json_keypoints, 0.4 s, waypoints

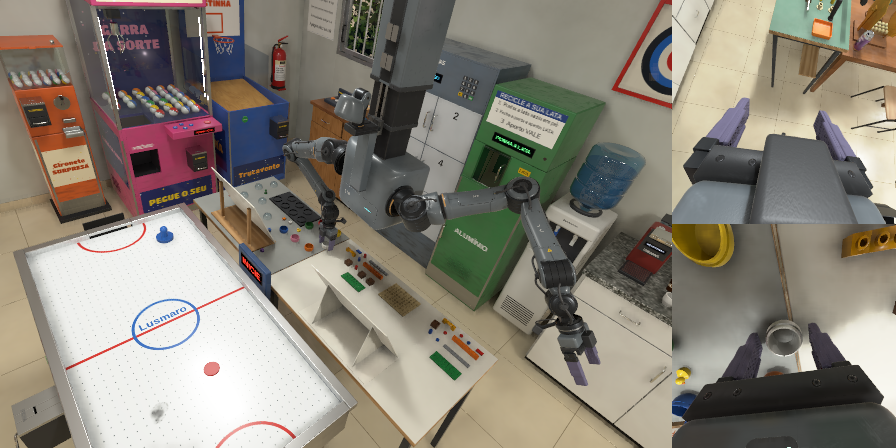R -11 -285 22, 0 0 -100, -9 100 0, 66. L -50 892 453, -10 70 -71, 99 14 0, 94. Base. Camera 968 933 1322, -52 -61 -60, -82 56 13
{"right": {"points": [-10.8, -285.4, 142.4, -7.3, -328.0, 22.3, -15.3, -242.3, 22.5]}, "left": {"points": [-37.9, 808.6, 538.4, 6.9, 900.1, 453.1, -106.0, 884.4, 453.0]}, "base": [0.0, 0.0, 0.000]}

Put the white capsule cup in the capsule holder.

{"right": {"points": [-11.1, -285.4, 142.6, -8.8, -316.5, 22.5, -14.7, -253.7, 22.7]}, "left": {"points": [-38.1, 808.6, 538.4, 6.8, 900.1, 453.1, -106.1, 884.4, 453.0]}}
